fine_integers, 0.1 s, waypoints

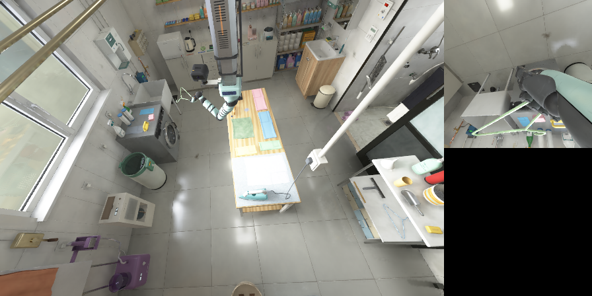R 544 -400 1179, 73 -68 -4, 10 16 -98, 0, tips 54 100 78, 22 54 76, 5 52 80, -12 52 76, -29 49 70. Base. Camera -150 1062 2382, 17 -51 -84, -99 -10 -14
54351,-39952,117887,-5905,17856,-15835,0,5378,10024,7802,2243,5384,7640,500,5216,8039,-1216,5175,7559,-2923,4898,6967,0,0,0

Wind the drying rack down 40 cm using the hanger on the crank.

54332,-39867,117875,-5832,17823,-15744,0,5363,10039,7798,2236,5348,7661,500,5213,8067,-1213,5164,7524,-2921,4895,6959,2392,2017,787
